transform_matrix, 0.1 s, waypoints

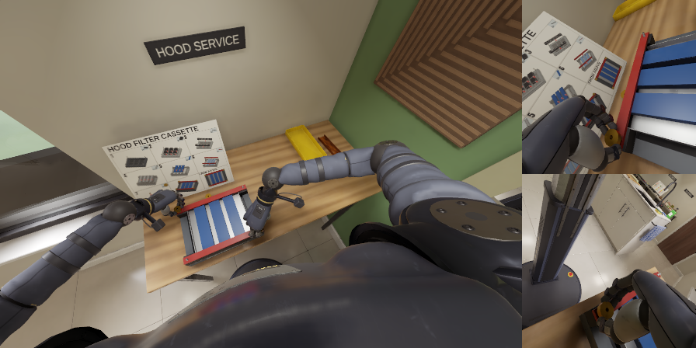R 282 -74 88, 0 -1 -100, -64 77 0, 20, tips 15 30 124, 24 65 126, 6 65 125, -10 43 55, -22 42 51. L 454 219 88, 0 1 -100, -74 67 1, 20, tips 15 -28 124, 23 -63 125, 6 -63 125, -10 -43 56, -22 -41 51. Base. Head -18 58. Camera 113 -21 747, 50 -16 -85, -31 -95 0
right matrix: -0.768 -0.640 -0.004 0.282 -0.640 0.768 -0.007 -0.074 0.008 -0.003 -1.000 0.088; gripper: 0.020; thumb: 0.015 0.030 0.124; index: 0.024 0.065 0.126; middle: 0.006 0.065 0.125; ring: -0.010 0.043 0.055; little: -0.022 0.042 0.051
left matrix: -0.668 -0.744 0.000 0.454 -0.744 0.668 0.010 0.219 -0.008 0.006 -1.000 0.088; gripper: 0.020; thumb: 0.015 -0.028 0.124; index: 0.023 -0.063 0.125; middle: 0.006 -0.063 0.125; ring: -0.010 -0.043 0.056; little: -0.022 -0.041 0.051
base: 0.000 0.000 0.000
head: -0.315 1.013

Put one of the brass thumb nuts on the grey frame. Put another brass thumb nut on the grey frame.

right matrix: -0.932 -0.361 -0.004 0.285 -0.361 0.932 -0.001 -0.074 0.004 0.000 -1.000 0.087; gripper: 0.006; thumb: 0.016 0.040 0.121; index: 0.023 0.058 0.123; middle: 0.006 0.058 0.123; little: -0.021 0.041 0.051
left matrix: -0.871 -0.491 -0.002 0.456 -0.491 0.871 0.008 0.219 -0.002 0.008 -1.000 0.086; gripper: 0.006; thumb: 0.016 -0.039 0.121; index: 0.023 -0.060 0.124; middle: 0.006 -0.059 0.123; little: -0.021 -0.041 0.052
base: 0.000 0.000 -0.001
head: -0.318 1.011
